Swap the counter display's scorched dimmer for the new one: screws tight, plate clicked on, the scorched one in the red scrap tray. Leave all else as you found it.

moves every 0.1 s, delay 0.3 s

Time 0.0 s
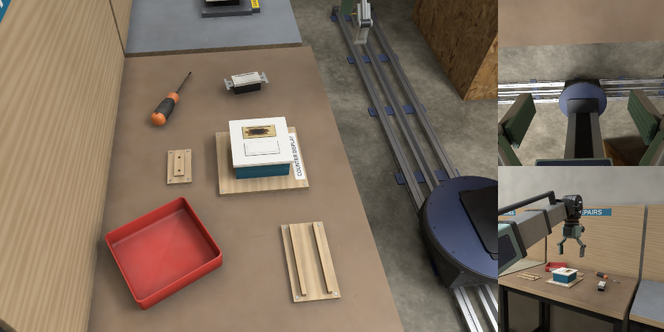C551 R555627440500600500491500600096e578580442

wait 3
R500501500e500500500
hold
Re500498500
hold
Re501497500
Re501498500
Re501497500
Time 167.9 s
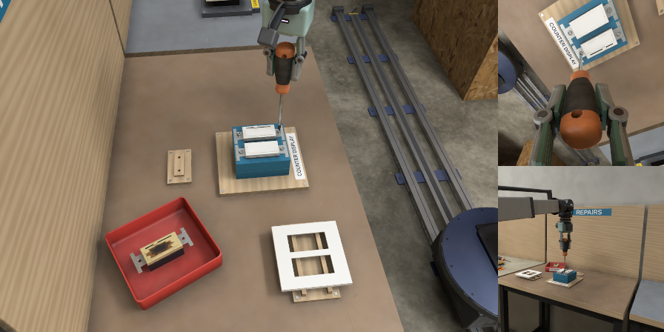C551 R519624404499600501403499524032e544571404

R500500500500441500500
R500500500500465500500
hold
hold
hold
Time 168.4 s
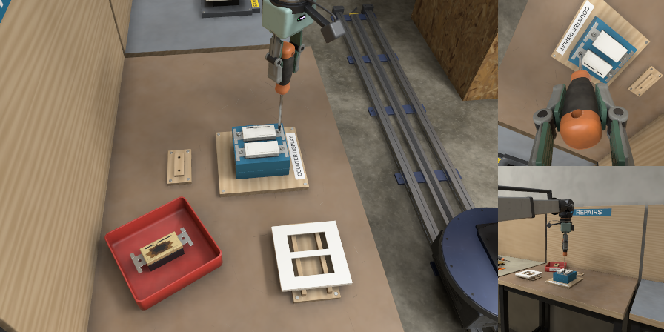C551 R519624404499600500436499423032e544571405

hold
R500503500
R500507500500504500500
R500507500500525500500
R500505500500549500500
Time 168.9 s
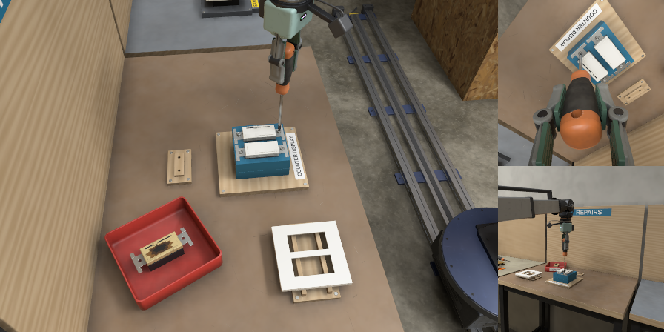C551 R519624404499600500442499418032e544571405

R501503499500569500500
R500503499500579500500
R500503499500583500500
R500503499500584500500
R500503500500584500500
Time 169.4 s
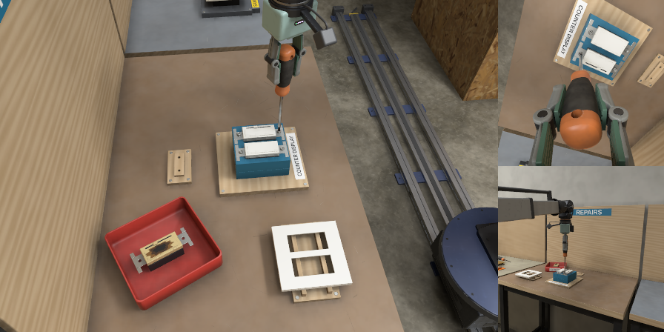C551 R519625404498600501406499465032e544572404

R500503500500584500500
R500503500499585500500
R499503500500585500500
R499503499500585500500
R499503499500585499500
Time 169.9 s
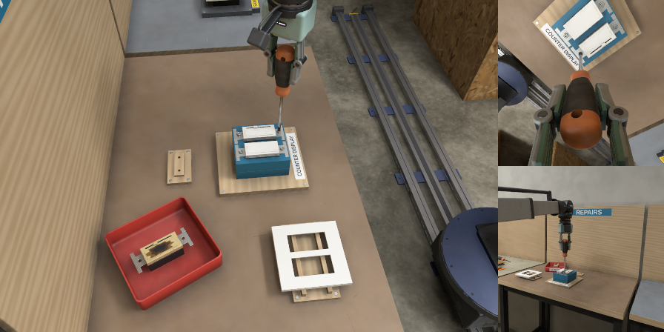C551 R519625403500600502427499569032e543572404

R499503500500585500500
R499503500499585500500
R500503500500585500500
R499503500500585500500
R499503500500585500500
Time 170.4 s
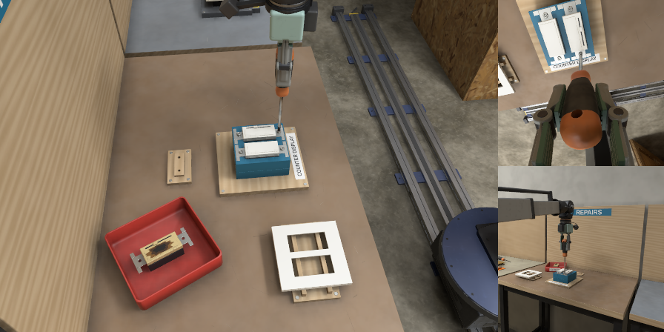C551 R519625403501600501531499595032e542572404

R499503500500585500500
R500503501499585500500
R500503501499585500500
R500503501499585500500
R500502500500581500500
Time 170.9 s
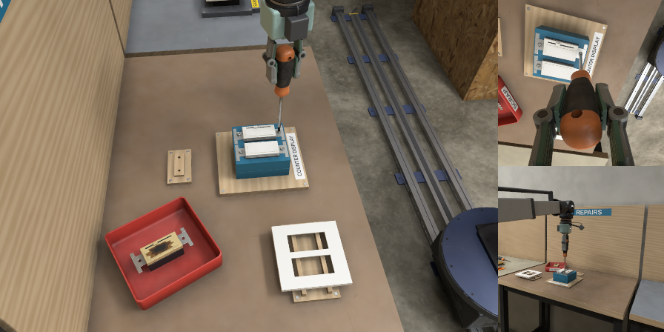C551 R518625403501600499599499514032e542572405

R500499500500560499500
R500495500500531500500
R500495500500491500500
R500495500500456500500
R500497500500433500500
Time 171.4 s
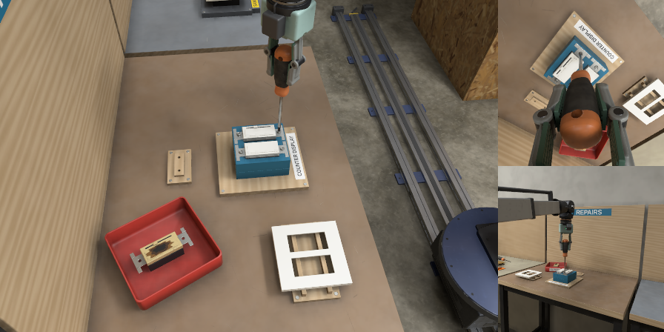C551 R518625404500600499573499431032e543572406

R499499500500422500500
R500499499500418500500
R500500499500417500500
R500500499500416500500
R500500500500416500500
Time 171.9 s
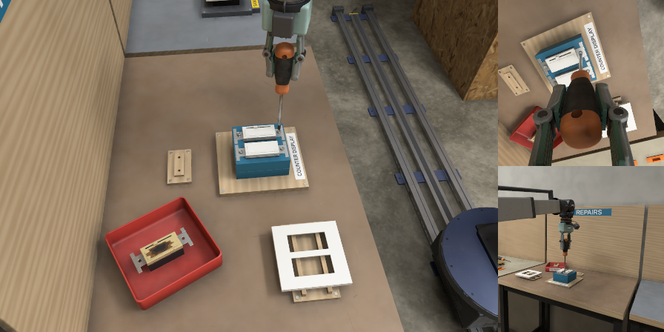C551 R518624404500600499599499487032e543571406

R501500500500416500500
R501500500500416500500
R501500500500416500500
R501500500500416500500
R500500500501416500500
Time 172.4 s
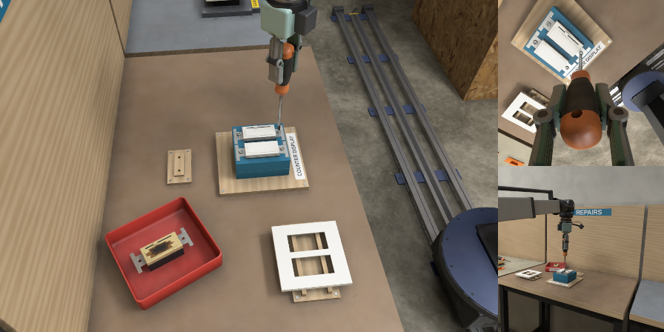C551 R519624403501600500545499589032e542571405

R500500500501416500500
R500499500500415500500
R500499501500415500500
R500499501500415500500
R500500501500416500500
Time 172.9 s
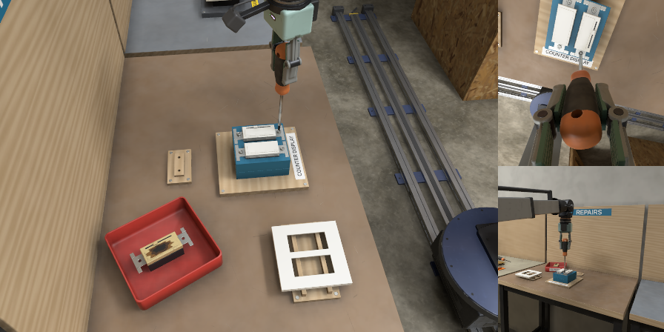C551 R519624403501600502449499586032e543571404

R500500500500416500500
R500500500500416500500
R500500500500416500500
R500500500500420500500
R500504500500441500500
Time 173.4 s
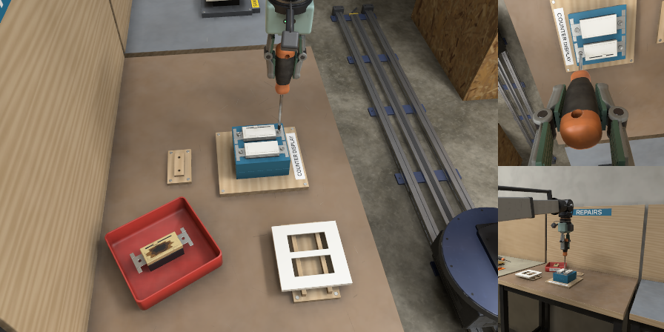C551 R519624404499600501400499491032e544571404

R500507500500469500500
R500507500500510500500
R500504500500544500500
R501503500500567500500
R500503500500578500500
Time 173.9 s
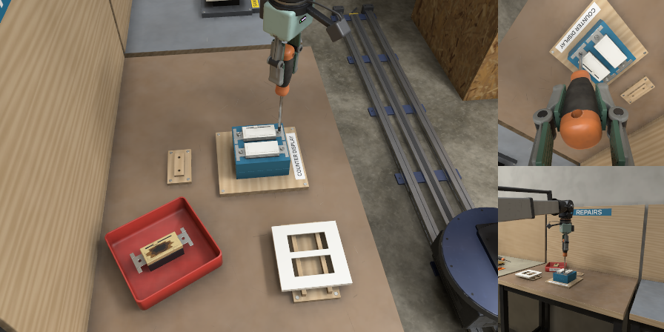C551 R519625404498600500438499421032e544572405

R500503500500583500500
R500503499500585500500
R500503499500585500500
R500503499500585500500
R500503499500585500500
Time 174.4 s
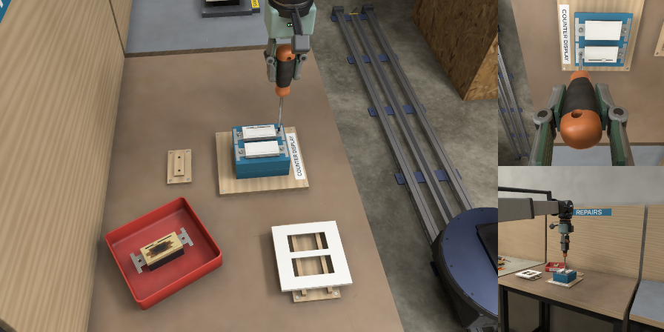C551 R519625404499600502400499508032e544572404

R499503500500585500500
R499503500499586500500
R499503500499586500500
R499503500499586500500
R499503500500585500500
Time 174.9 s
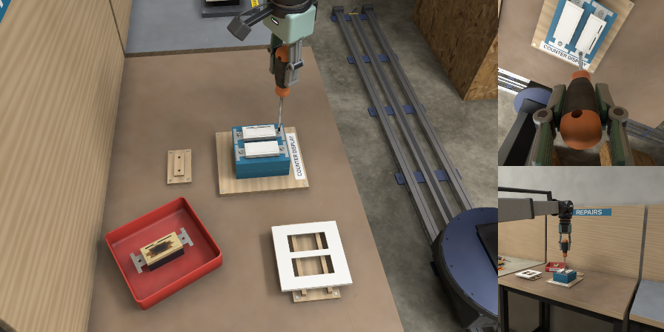C551 R519625403501600502464499593032e543572404

R499503500500585499500
R499503500500585500500
R499503500500585500500
R500503500500585500500
R500503500500585500500
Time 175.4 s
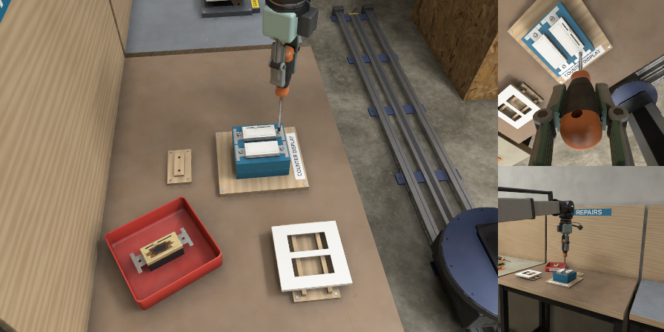C551 R518625403501600500569499573032e542572405

R500503500499586500500
R500503501499586500500
R500503501499582500500
R499503500499560500500
R499502500500536500500
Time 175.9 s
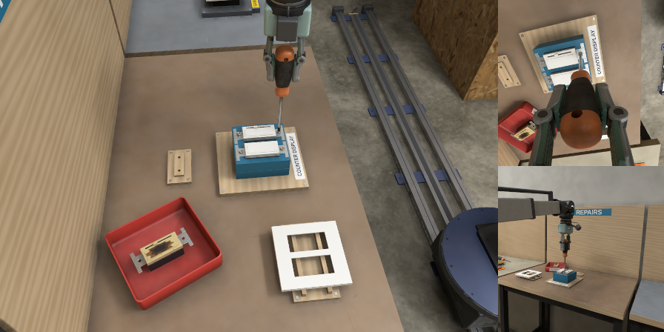C551 R519625404500600499595500470032e543572406

hold
hold
hold
hold
R500499500
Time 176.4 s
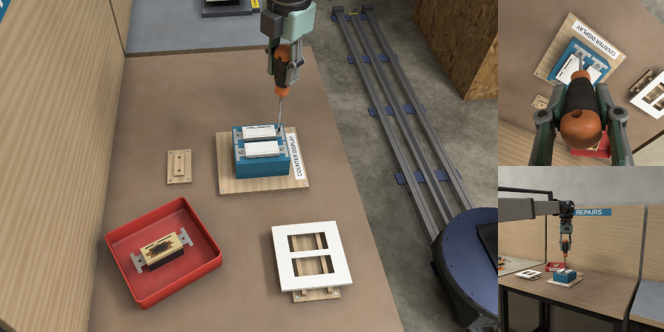C551 R518625404499600499568500426032e543572406

R500495500499497500500
R500494500500476500500
R500495500500451500500
R500498500500431500500
R500500500500421500500
R500500499500418500500
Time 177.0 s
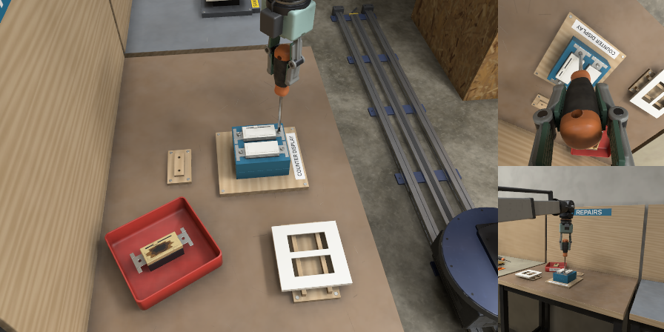C551 R518624404499600498571499429032e543571406

R500499499500417500500
R500499499500416500500
R500500500500416500500
R501500500500416500500
R501500500500416500500
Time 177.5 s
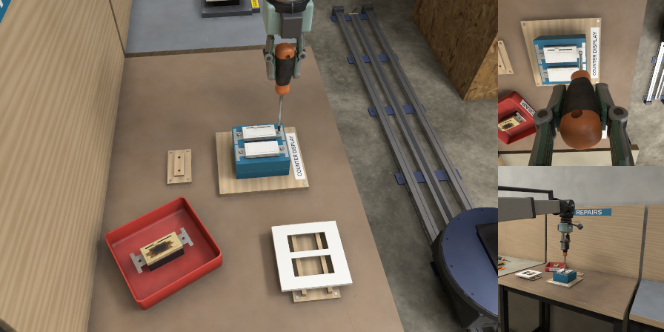C551 R518624403501600499595499531032e542571405

R501500500500416500500
R501500500500416500500
R500500500500416500500
R500500500501415500500
R500500500501415500500
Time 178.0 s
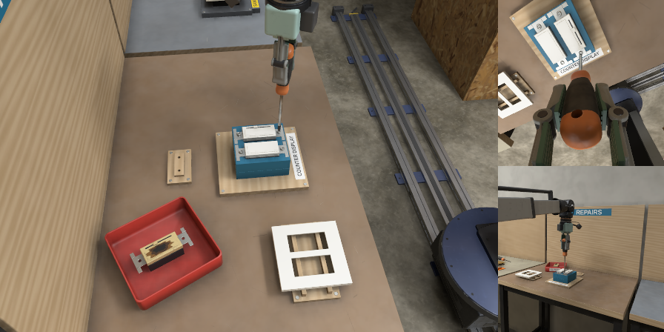C551 R519624403501600500525499597032e542571405

R500499500500415500500
R500499501500416500500
R500499501500416500500
R500500501500416500500
R500500500500416500500
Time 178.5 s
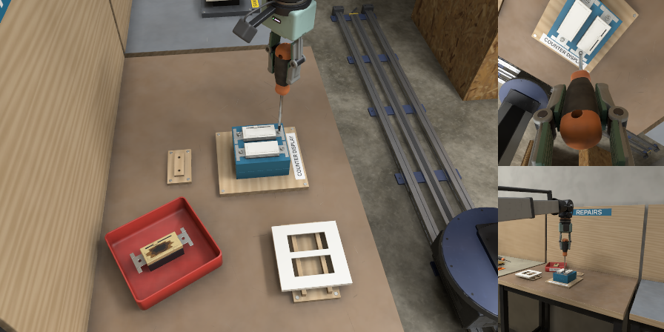C551 R519624403500600502423499564032e543571404

R500500500500416500500
R500501500500420500500
R500504500500441500500
R500507500500469500500
R500507500500509500500
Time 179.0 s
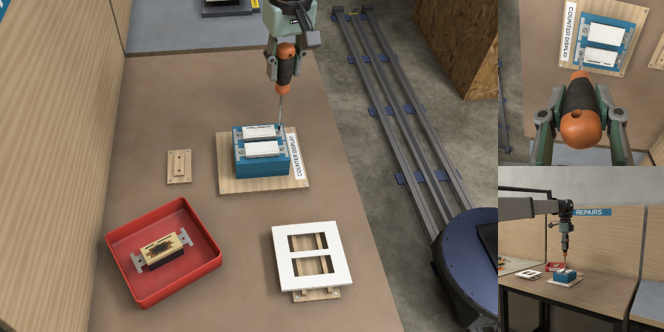C551 R519624404499600501414499449032e544571405

R500504500500544500500
R500504500500567500500
R500503500500579500500
R500503500500583500500
R500503499500585500500
